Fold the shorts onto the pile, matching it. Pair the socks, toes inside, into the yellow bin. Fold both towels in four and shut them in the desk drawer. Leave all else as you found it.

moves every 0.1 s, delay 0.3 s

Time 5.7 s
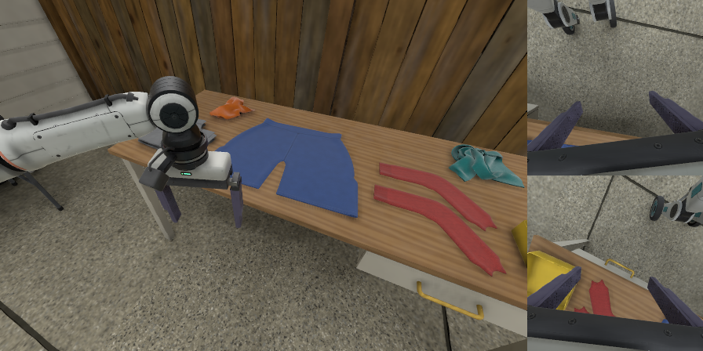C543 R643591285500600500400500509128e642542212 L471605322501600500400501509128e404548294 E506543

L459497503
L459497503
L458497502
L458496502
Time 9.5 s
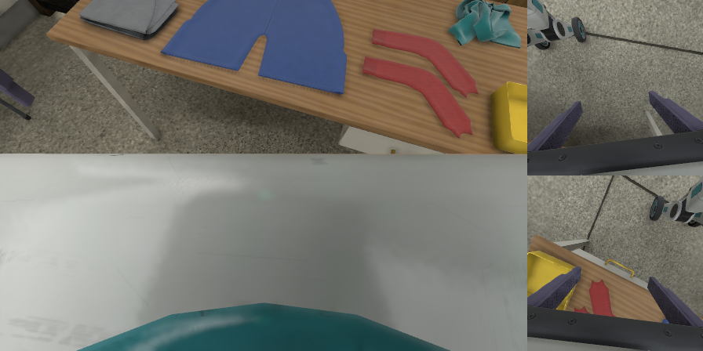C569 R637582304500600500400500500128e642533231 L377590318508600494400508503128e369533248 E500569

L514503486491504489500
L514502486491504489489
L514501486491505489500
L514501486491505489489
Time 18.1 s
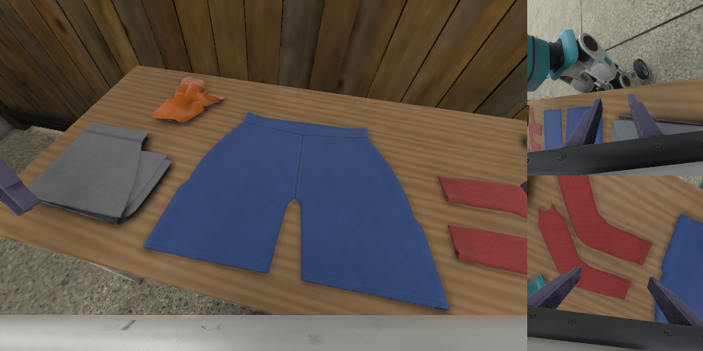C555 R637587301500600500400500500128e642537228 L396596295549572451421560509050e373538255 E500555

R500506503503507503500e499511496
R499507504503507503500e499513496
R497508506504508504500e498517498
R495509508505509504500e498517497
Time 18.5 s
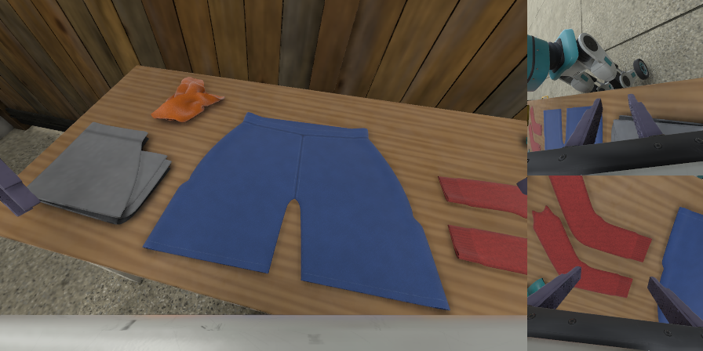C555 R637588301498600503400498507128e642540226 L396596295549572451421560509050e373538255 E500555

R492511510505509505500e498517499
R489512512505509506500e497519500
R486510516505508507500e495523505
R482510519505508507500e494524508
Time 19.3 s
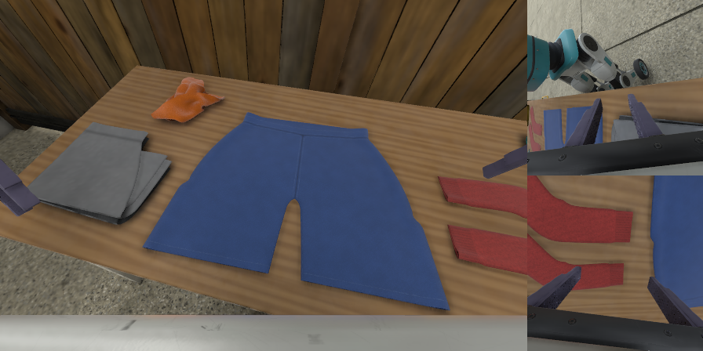C555 R629597311485597519407480531128e640556227 L396596295549572451421560509050e373538255 E500555

R458497536507504509500e488521524
R454493537506503509500e487517528
R450491536506502508500
R448492533505500506500
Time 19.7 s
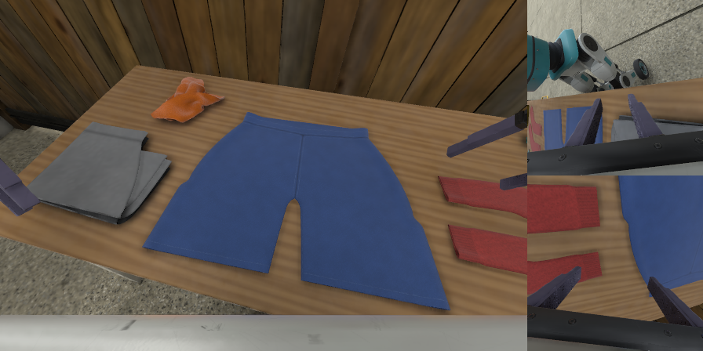C555 R615598324474592529414464537128e636565234 L396596295549572451421560509050e373538255 E500555

R446496529502498504500e483507535
R447502525500496500500e483502536
R450505521499495497500e482499535
R452505517499495495500e481496534
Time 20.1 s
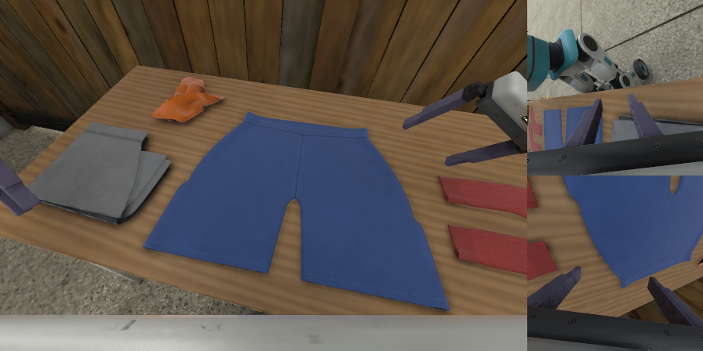C555 R593595339465586537420452536128e629572249 L396596295549572451421560509050e373538255 E500555

R455502515500495493500e481492533
R458500514502495491500e481489532
R462498513503495490500e482486530
R466495512503495490500e482483528
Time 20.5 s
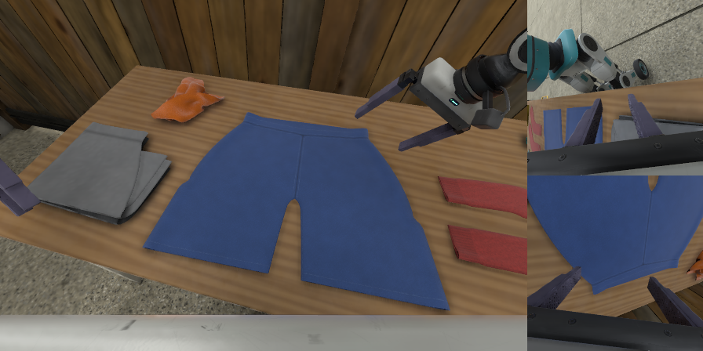C555 R570597349466588533416456531128e621571266 L396597295549572451421560509050e373538255 E500555

R470493511504496490500e482482525
R473492511505496490500e483481522
R477492510506497489500e484480520
R481491510506497489500e485480517
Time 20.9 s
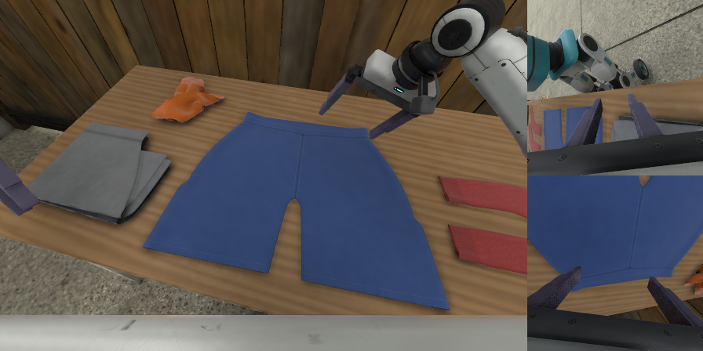C555 R553595355478592533408469523128e612564280 L396596295549572451421560509050e373538255 E500555

R485490509506497490500e487481514
R489490508506498491500e488482512
R491492507506499492500e489484510
R493492507505499493500e491485508
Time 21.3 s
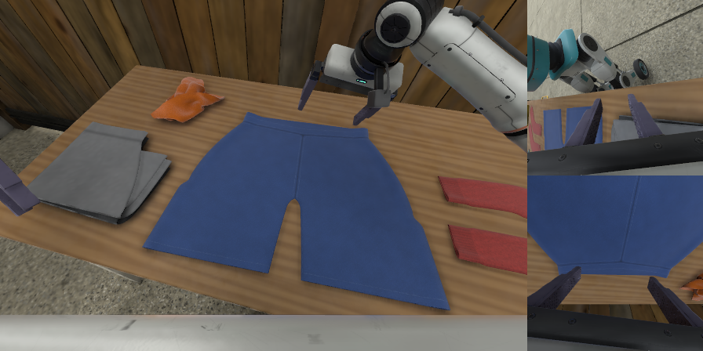C555 R542592359491591540403484517128e604556289 L396596295549572451421560509050e373538255 E500555

R494493506504499494500e492489506
R496494505504500496500e493490505
R498495503503500497500e496493503
R498497501e497496502
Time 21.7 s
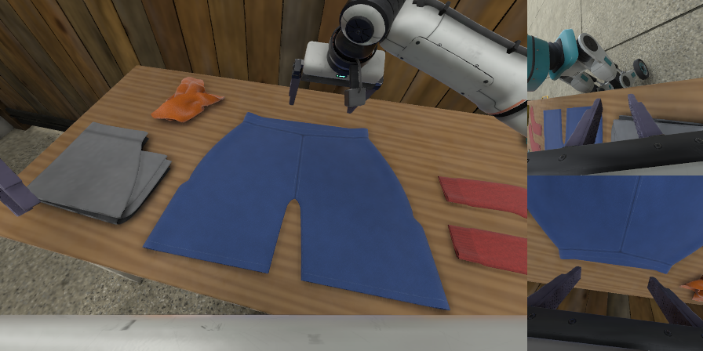C555 R538588363502588548401495513128e599548294 L396596295549572451421560509050e373538255 E500555

R499499501
R500500500500500500500
hold
R500500500
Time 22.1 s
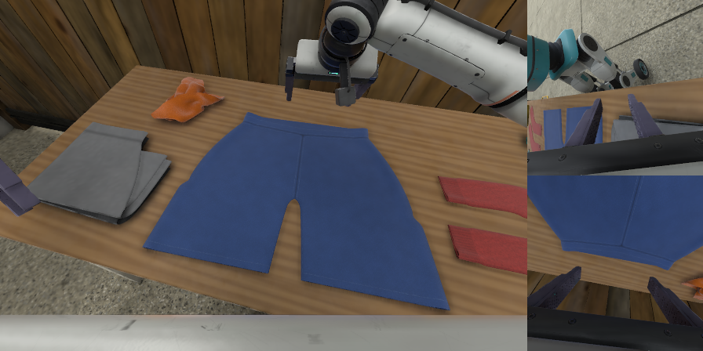C555 R537586364507585552401500513128e597545295 L396596295549572451421560509050e373538255 E500555

R500500501500500500496
R494500504 L507500499501500501500
R486500509501499500486 L518501498503500503500
R477501516502499499500 L530501497505499505500
R469502522502499499476 L541502496507498507500
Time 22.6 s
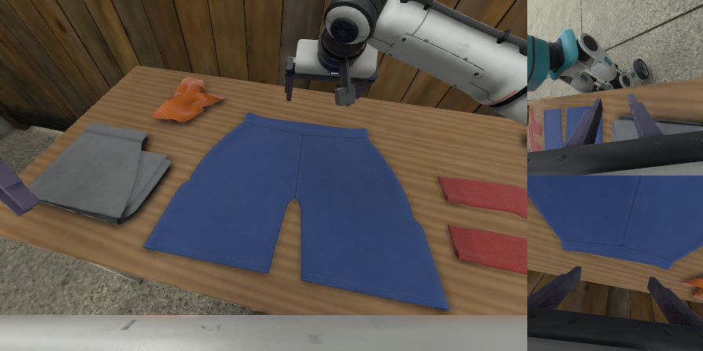C555 R537586365507585552401500513128e597545295 L396597295549572451421560509050e373538255 E500555

R464503525502499500500 L546503496508498509500
R463504525503499500488 L547503496508498509500
R463506525503499500500 L547503496509498509500
R463508526503499500487e458497504 L546503496510498510500
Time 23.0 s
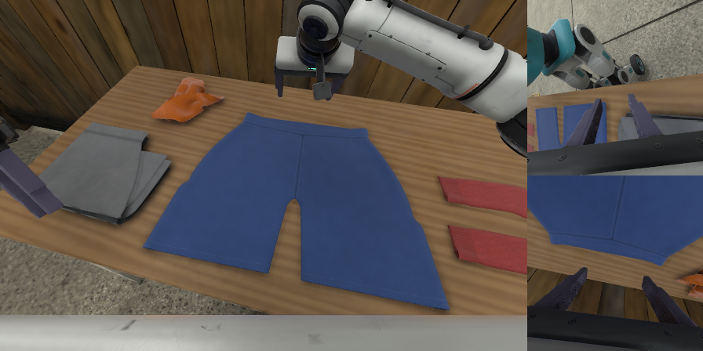C555 R527586371507585553401500512104e586545299 L409597294543579457416553513050e370537249 E500555

R465511525504499500500e458498502 L543504497511498511500
R468514522504499500487e460501499 L539504498512498511500
R473516519504498500500 L533505499511498511500e508495519
R478517516504498500487 L527506500511498511500e510493523
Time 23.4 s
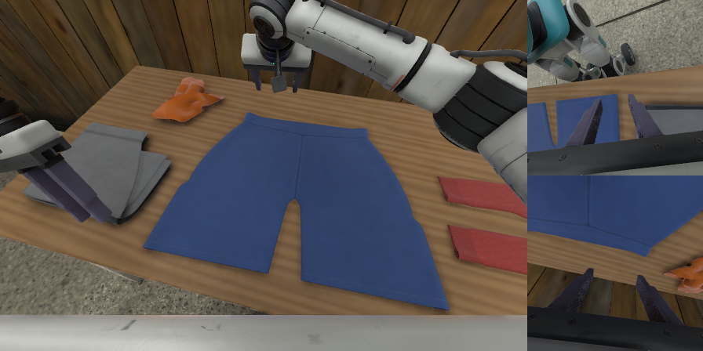C555 R511589382506583555401500511079e567544302 L429599292530590469408536517050e370536248 E500555

R484519512504499500500 L519506500511498511500
R488521508504499500497 L511507501511498511500
R493527505 L506516501508499508500
R497535502501499500500 L502529501505500505500
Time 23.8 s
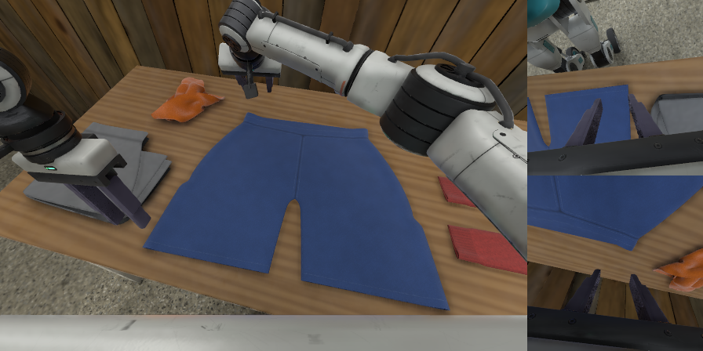C555 R499596391506580560400501509053e551545301 L444601292513598487403516519050e374534257 E500555

R500533502501499500500 L500533501
R500526500 L500528500
R500515500 L500517500
L500506500
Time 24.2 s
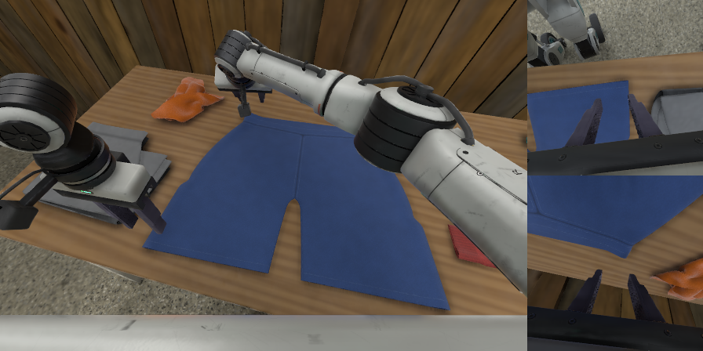C555 R495608393506578562400501508050e545551299 L447609292500600499402500518050e378536265 E500555

R500500500
hold
L500500500
R500502500 L500502500
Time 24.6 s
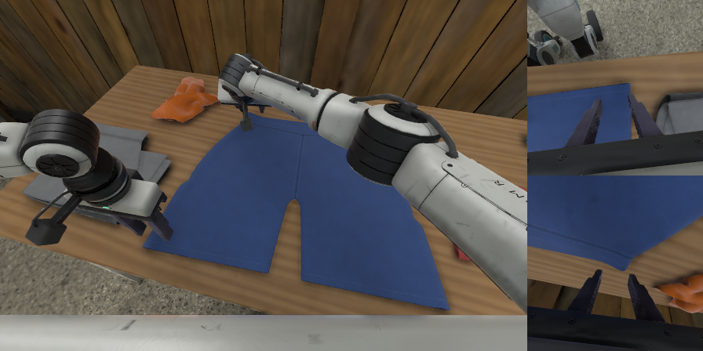C555 R495616393505578563400500508050e544554297 L447617292500600500402500518050e378539265 E500555

R500504499 L500504501
R500505499 L501505501
R501505499 L501505501
R501505498 L501506501
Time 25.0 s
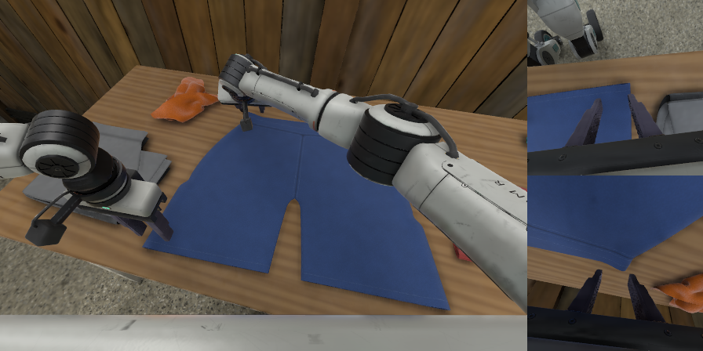C555 R495616393505578563400500508050e544554297 L447617292500600500402500518050e378539265 E500555

R501505499 L501506501500499500500
R500506499 L501505501
R500506499 L501505501
R500505499 L501505501
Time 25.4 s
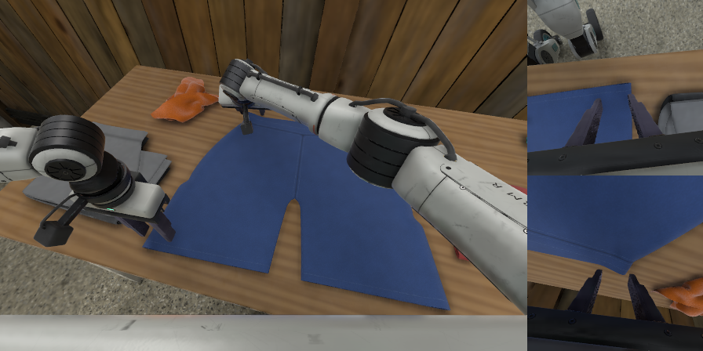C555 R495618393505578563400500508050e544556297 L448620293500600500402500518050e379540266 E500555

R501503499 L501504501
hold
R500500500
hold
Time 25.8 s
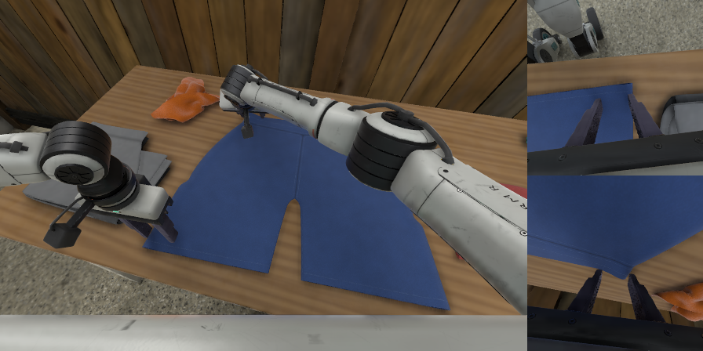C555 R496621392505578563400500508050e544557297 L448622293500600500402500517050e379541266 E500555

R499500500500500501500
R500500501 L500501500
R501501501 L500502500
R500502501 L500503500
